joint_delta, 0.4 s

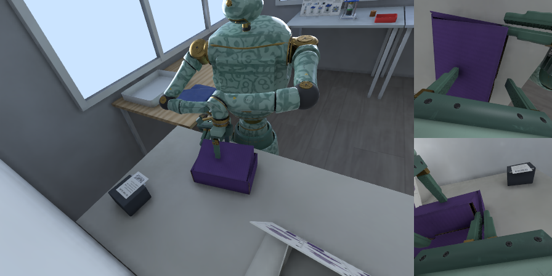R joints 55 36 -93 130 9 -117 130, 470 -116 872, 96 -1 -29, -2 -100 -1, 6. L joints 94 10 -90 92 111 -107 24, 493 -13 892, 12 -1 -99, -99 2 -12, 101. Torso joints 263. Base. Camera 1076 256 1508, -66 -38 -65, -37 91 -15

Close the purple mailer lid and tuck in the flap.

R504520535539573473486506 L470488497453535503460499 B500500500
